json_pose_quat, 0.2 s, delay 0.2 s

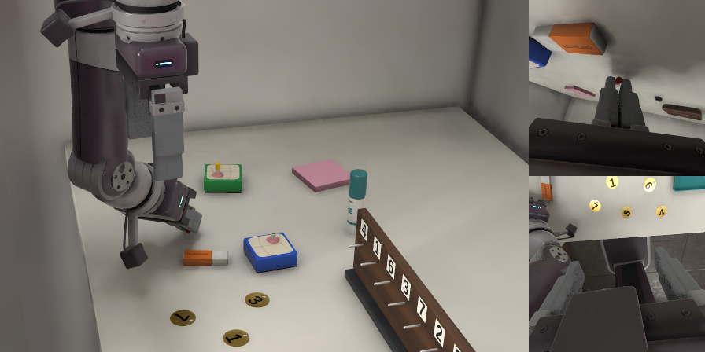R 414 16 270, 0 0 -100, 0 -100 0, 94. L 522 253 28, 61 41 -68, -66 74 -14, 7. Camera 203 -792 667, 34 82 -46, 93 -37 2
{"right": {"position": [0.414, 0.016, 0.270], "rotation": [0.001, 1.000, 0.000, -0.001], "gripper": 0.094}, "left": {"position": [0.522, 0.253, 0.028], "rotation": [0.393, -0.351, 0.846, 0.080], "gripper": 0.007}}

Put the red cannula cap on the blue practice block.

{"right": {"position": [0.413, 0.016, 0.270], "rotation": [0.001, 1.000, 0.000, 0.000]}, "left": {"position": [0.535, 0.248, 0.058], "rotation": [0.301, -0.542, 0.773, -0.136], "gripper": 0.006}}
